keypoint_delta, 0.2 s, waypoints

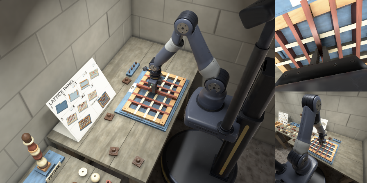R 103 1164 1089, 0 100 0, 43 0 90, 13. Base. Camera 1227, 0 73 68, 100 1 0

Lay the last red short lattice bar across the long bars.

R499509501506500512495500488
